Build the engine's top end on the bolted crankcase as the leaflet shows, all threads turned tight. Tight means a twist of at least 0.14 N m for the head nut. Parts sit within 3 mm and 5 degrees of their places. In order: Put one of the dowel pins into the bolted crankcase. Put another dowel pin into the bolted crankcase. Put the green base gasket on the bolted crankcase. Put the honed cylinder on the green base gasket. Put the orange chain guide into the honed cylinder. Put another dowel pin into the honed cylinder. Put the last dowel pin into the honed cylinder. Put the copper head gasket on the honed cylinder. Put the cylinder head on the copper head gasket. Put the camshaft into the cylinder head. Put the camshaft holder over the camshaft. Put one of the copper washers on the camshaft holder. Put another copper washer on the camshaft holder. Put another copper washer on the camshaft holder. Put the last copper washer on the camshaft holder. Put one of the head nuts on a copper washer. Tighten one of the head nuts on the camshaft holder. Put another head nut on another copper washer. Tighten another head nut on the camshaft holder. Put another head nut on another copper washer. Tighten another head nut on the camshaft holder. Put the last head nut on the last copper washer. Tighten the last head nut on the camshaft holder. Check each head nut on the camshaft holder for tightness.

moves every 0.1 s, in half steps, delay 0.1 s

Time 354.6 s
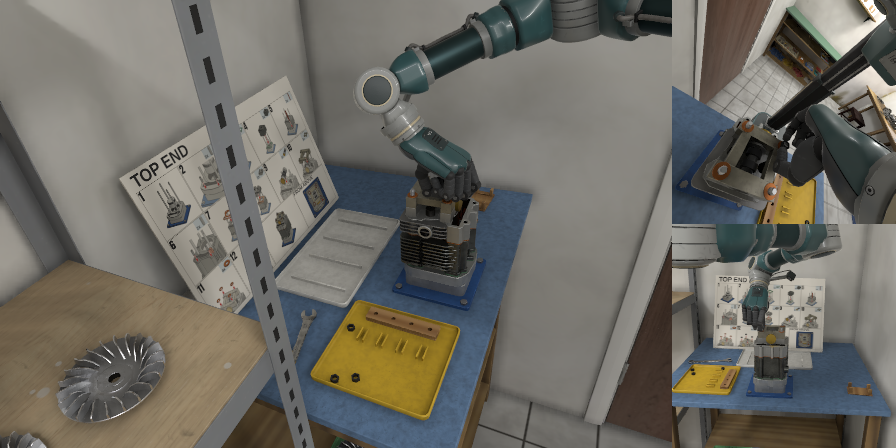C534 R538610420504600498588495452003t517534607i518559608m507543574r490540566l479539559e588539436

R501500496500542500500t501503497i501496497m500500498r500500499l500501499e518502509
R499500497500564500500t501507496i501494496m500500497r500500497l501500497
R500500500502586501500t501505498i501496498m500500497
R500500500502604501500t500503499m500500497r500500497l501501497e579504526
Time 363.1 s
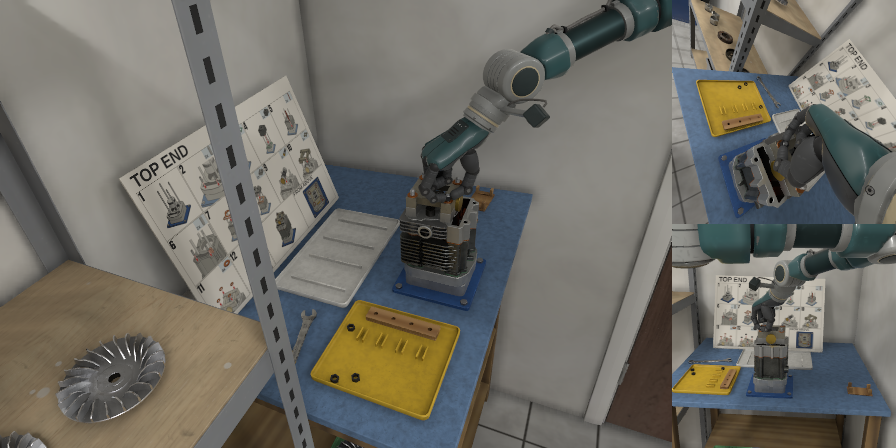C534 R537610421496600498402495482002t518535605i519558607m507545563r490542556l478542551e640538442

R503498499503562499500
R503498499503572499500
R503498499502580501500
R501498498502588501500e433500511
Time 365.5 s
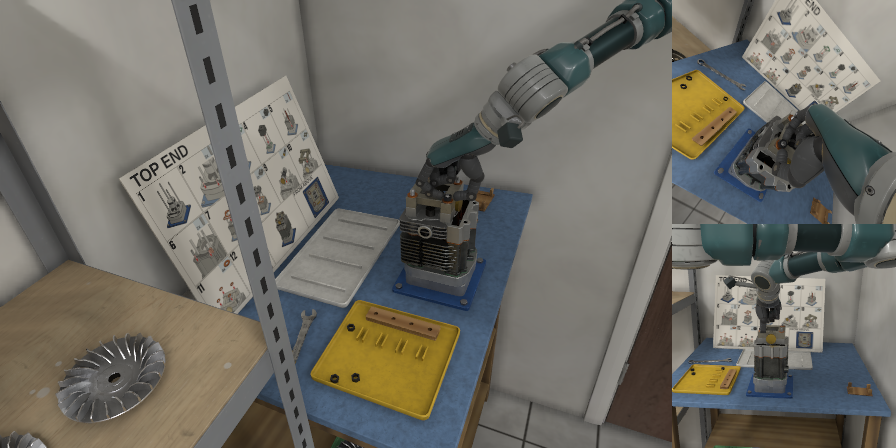C534 R538610422496600502406496535008t517530606i519561608m507545563r490543556l478542551e637540443

R499496497498436503500m500499507r500499506l501499505
R499498497499440502500t500501500m499500506l500500503
R498498496499444502500r500500504l500500503
R498498496499442502500m500500502l500500502
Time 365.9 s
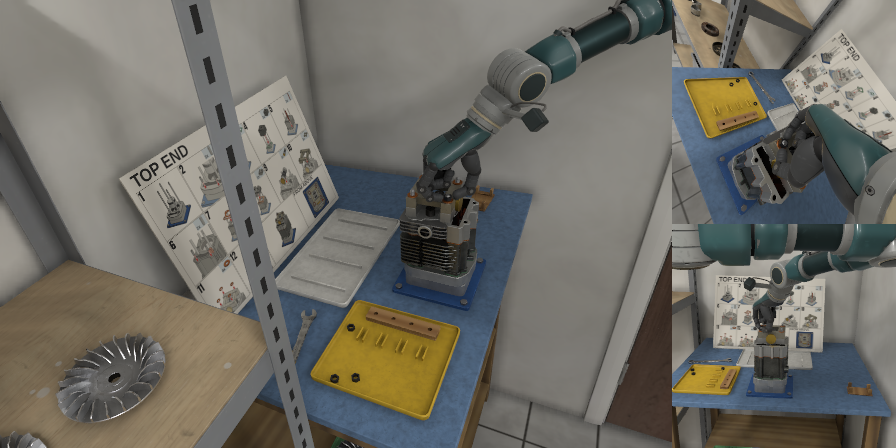C534 R537610421496600499402496481007t517531607i518563608m507543572r490541563l478540556e640539442

R501498496499436502500m500500501r500500502
R501498496497432501500r500500502
R499498494497430501500l501500501
R499498494500416500500
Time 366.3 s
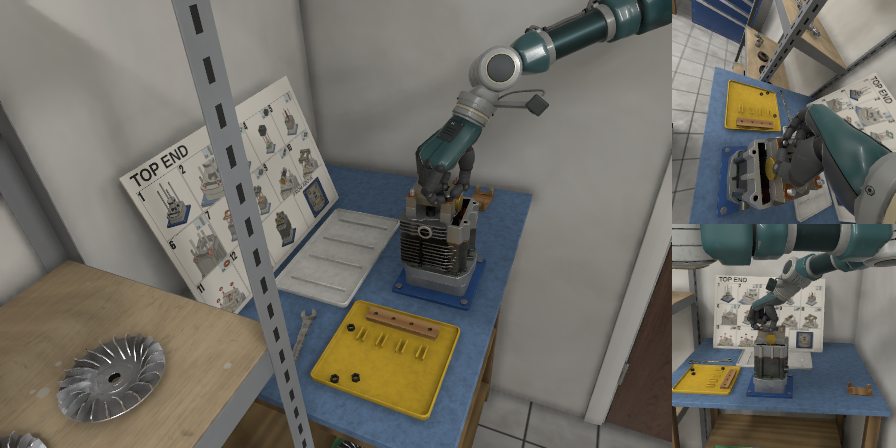C534 R537610421496600498416495445007t517531607i518563608m506543574r490541565l478540558e635540443

R500498493500396500500l500499501e406496505
R500498493498384499500l500499501
R500498493498380499500e380496490
R503500495498378499500
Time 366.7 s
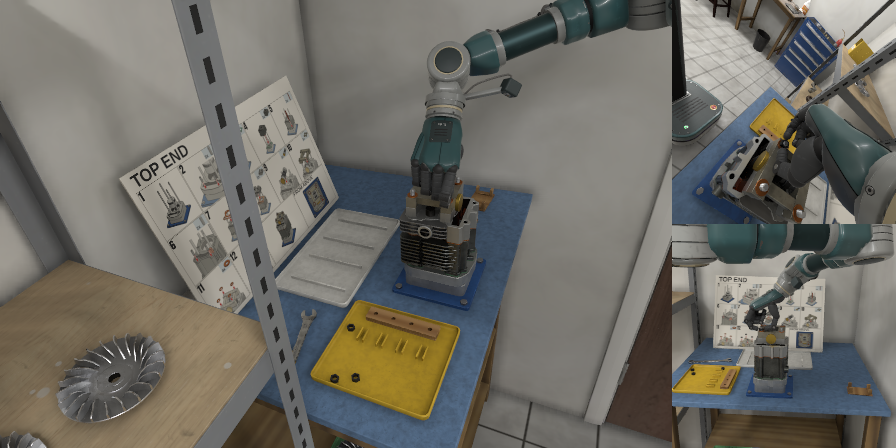C534 R537610420499600495479495402007t517531607i518563608m506543574r490540566l478539559e616540444

R504496498500378500500e390498475
R505498496501386498500
R504498498501398498500e424496473
R504498498501420498500
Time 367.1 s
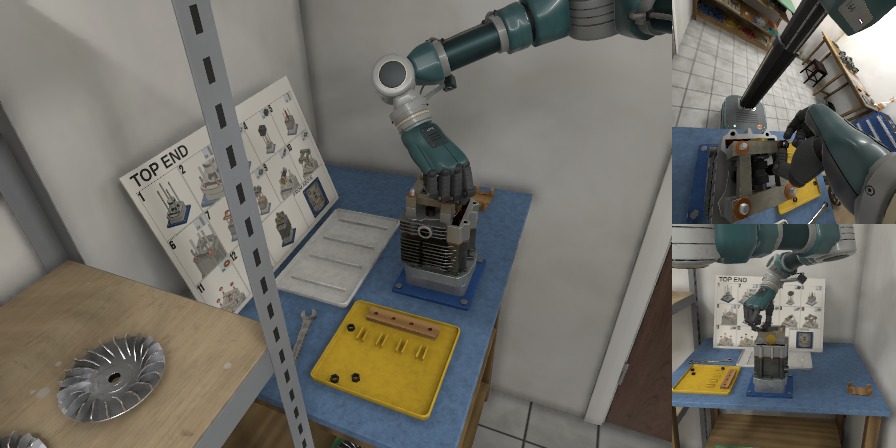C534 R537610419502600495561494421007t517531607i518563608m506543574r490540566l478539560e595540439

R503498499503446499500
R503500499503470499500
hold
hold
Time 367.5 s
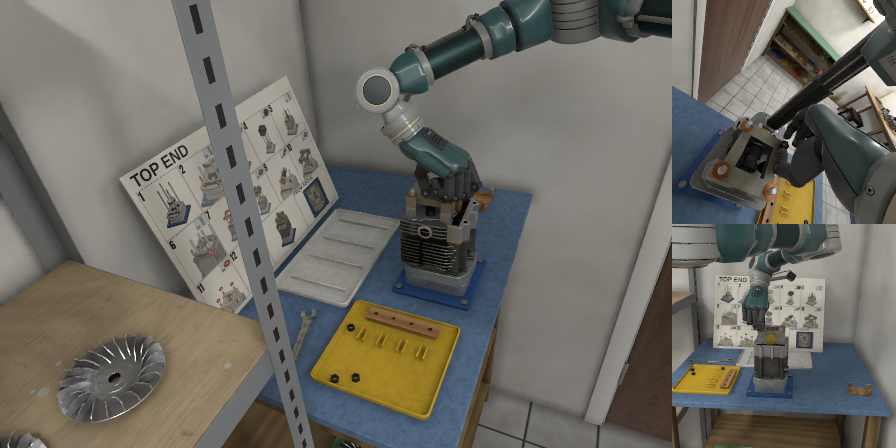C534 R538610419504600497588494453007t517531607i518563608m506543574r490540566l478539560e588539436

Rt500501500i500499500
R502498497502504501500t500505500i501495500
R502498497502510501500
R502498497500516500500t500499500i500495500
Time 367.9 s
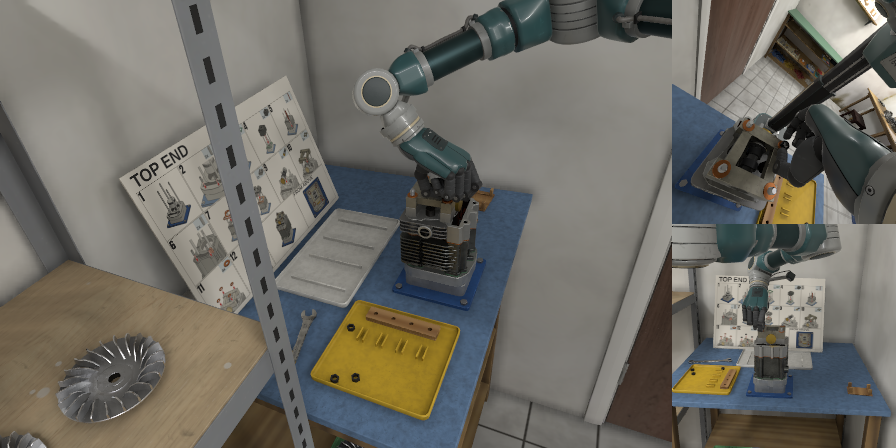C534 R538610420505600497589495454005t517532607i518562608m506543574r490540566l478539560e588539436

R502500497500528500500i500495500e508500506
R501500498500544500500t501502498i501497498r500500499l500500499
R499498497502566501500t501508496i501494496m500500497r500500497l501500497
R499500497502586501500e553506521
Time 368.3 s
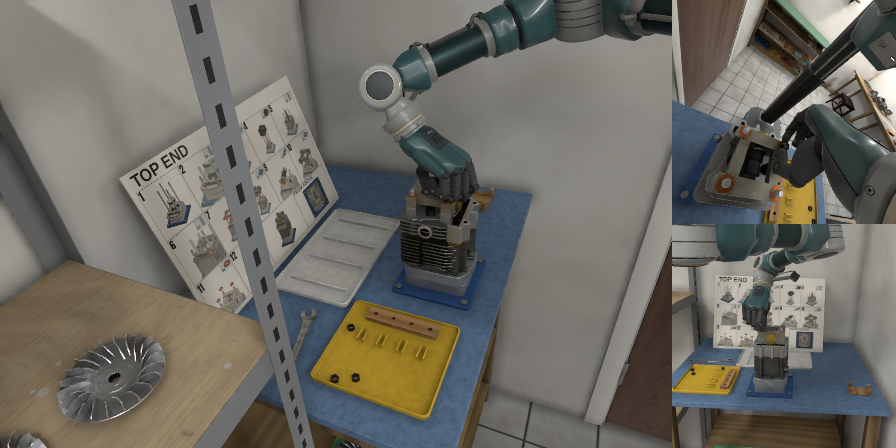C534 R538610420504600497577495437004t517532607i518558609m506543574r490540566l478539560e590539437

R498498499502602501500t500503499i500497498m500500497r500500497l501501497
R497498498502614501500m500500497r500500497l501501497e594500524
R497498498502620501500t500502499i501496498m500500497r500500497
R497498501501620503500t500504498i501495497m500500497r500500497l500500498
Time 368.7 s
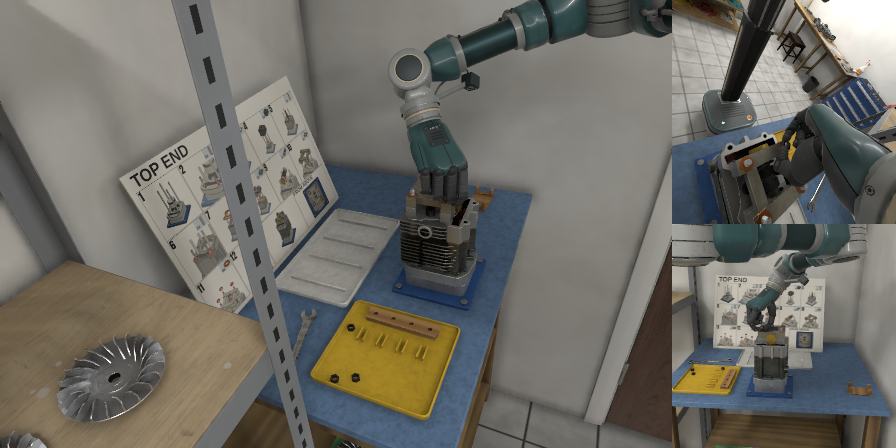C534 R538610420502600496527495404001t518535605i518558608m506543571r490540563l479540556e606540442

R499498502501616503500t500505497i501494496m500500497r500500497l500500498
R499498502502610501500t500506497i501492496m500500497l500500498
R498498503502594501500t500507497i502491495m500500497r500501497l500501498
R498498503501574503500
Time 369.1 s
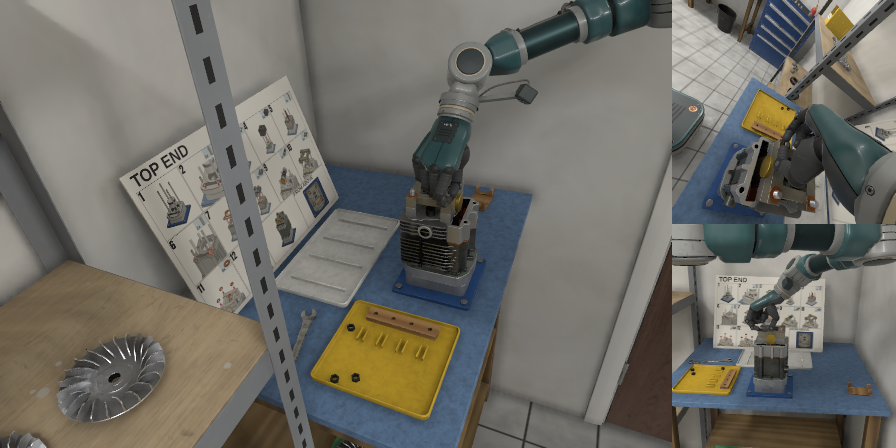C534 R537610420498600496436496423000t518535605i519557607m506543566r490540559l479540553e629540444

R499498504502562501500t500508497i502490495m500501498l500501499
R499498504502560501500r499501499l500501499
R499498504503560502500m500501499
R501498503504560501500
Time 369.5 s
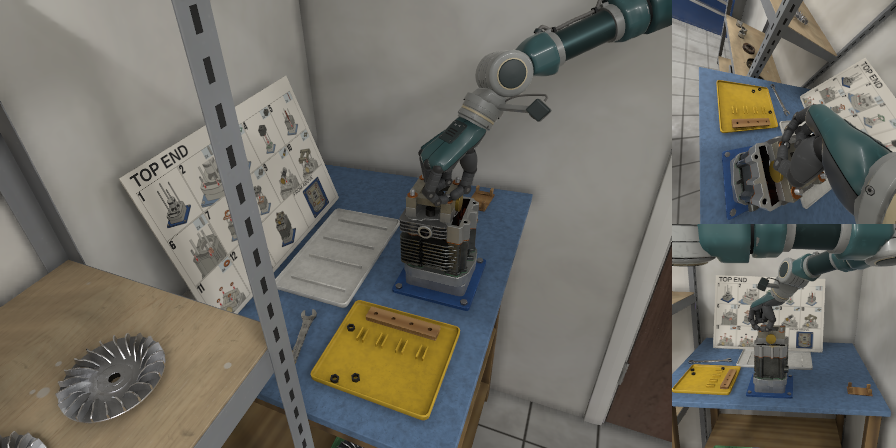C534 R537610420496600497407495464000t518535605i519556607m506544563r490541557l478541551e638539443

R501498503503558499500m500501499r500501499
R501498506502558501500
R502498504503566499500
R502498504503574499500
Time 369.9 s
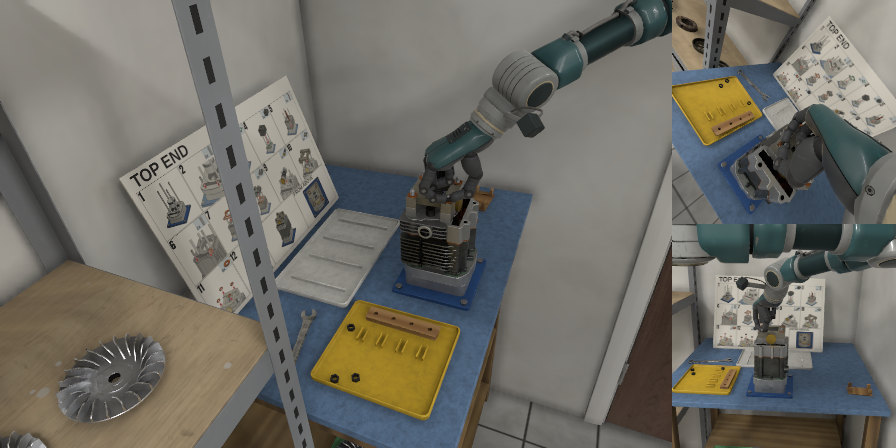C534 R537610420495600499400495506000t518535606i519556608m506545562r490542556l478542551e640540442

R503496507504580501500
R504496505504594501500e418490511
R504496505504610498500e382484508
R505496503506612499500
